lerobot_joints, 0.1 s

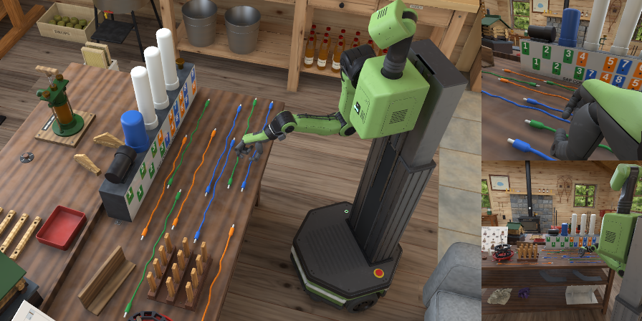R joints -9 4 124 -60 39, 484 -159 880, 38 32 -87, 85 -48 20, 9, tips 17 30 107, 18 64 108, 6 43 74, -10 40 66. Torso joints 726. Base. Camera 858 1022 2345, -19 -62 -76, -96 29 0
{"j1.pos": -9.2, "j2.pos": 4.1, "j3.pos": 123.9, "j4.pos": -59.7, "j5.pos": 39.2, "grip.pos": 9, "thumb_x.pos": 17.5, "thumb_y.pos": 29.9, "thumb_z.pos": 106.6, "index_x.pos": 17.8, "index_y.pos": 64.3, "index_z.pos": 107.6, "middle_x.pos": 5.9, "middle_y.pos": 43.5, "middle_z.pos": 74.0, "ring_x.pos": -9.9, "ring_y.pos": 40.2, "ring_z.pos": 66.5, "t1.pos": 726.3, "forward.pos": 0.0, "left.pos": 0.0, "turn_left.pos": 0.0}

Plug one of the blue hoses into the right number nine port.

{"j1.pos": -9.3, "j2.pos": 4.1, "j3.pos": 123.9, "j4.pos": -59.7, "j5.pos": 39.2, "grip.pos": 9, "thumb_x.pos": 17.4, "thumb_y.pos": 29.8, "thumb_z.pos": 106.6, "index_x.pos": 17.1, "index_y.pos": 64.4, "index_z.pos": 107.9, "middle_x.pos": 5.9, "middle_y.pos": 43.6, "middle_z.pos": 74.0, "ring_x.pos": -9.9, "ring_y.pos": 40.2, "ring_z.pos": 66.6, "t1.pos": 726.3, "forward.pos": 0.0, "left.pos": 0.0, "turn_left.pos": 1.9}
